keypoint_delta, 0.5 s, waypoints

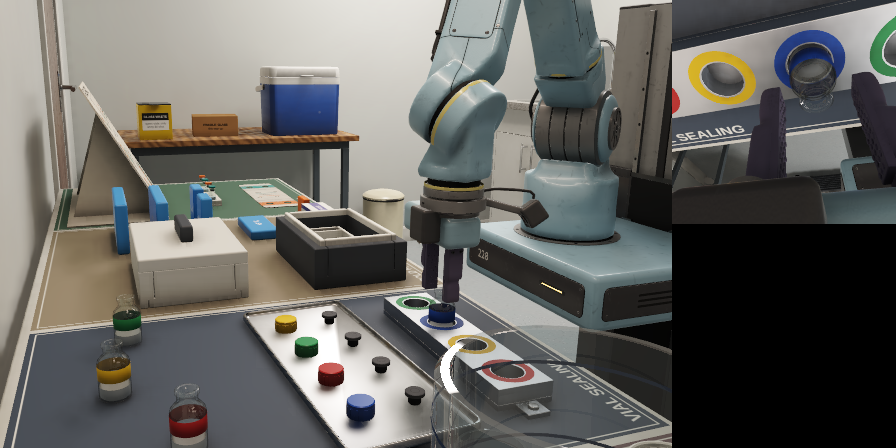R 126 240 696, 0 100 0, -34 0 94, 38. Camera 308, 0 23 97, 100 -1 0

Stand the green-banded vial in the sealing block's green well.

R351466439502500496499500505
